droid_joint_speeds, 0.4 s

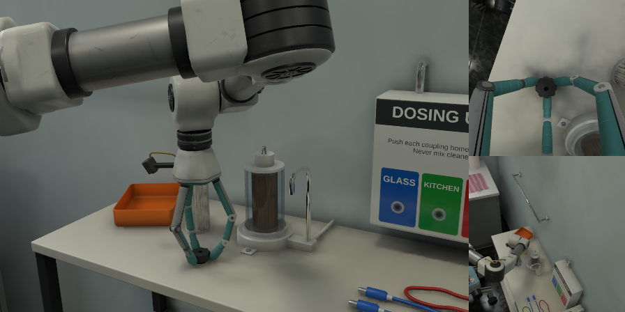R joints -47 109 35 117 -88 69 -130, 413 -331 14, 0 0 -100, 98 -19 0, 29, tips 0 -23 199, 18 11 199, -17 11 199. Torso joints 281. Base. Camera -349 -748 456, 87 39 -28, 40 -91 -3

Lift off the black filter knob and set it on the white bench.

[0.01, -0.01, 0.00, 0.00, 0.00, 0.01, -0.01, 0.80, -0.003, -0.043, 0.008, 0.054, 0.028, 0.018, -0.063, 0.032, 0.021, 0.000, 0.000, 0.000, 0.000]
